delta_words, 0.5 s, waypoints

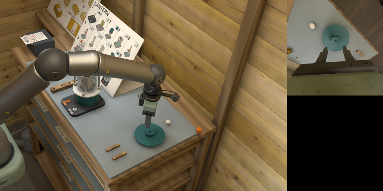R 102 995 987, -1 100 0, -17 0 -99, 50. Camera 1100, 5 66 75, 100 -8 0

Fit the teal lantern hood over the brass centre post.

R right 11 down 54 near 5 tipaway 0
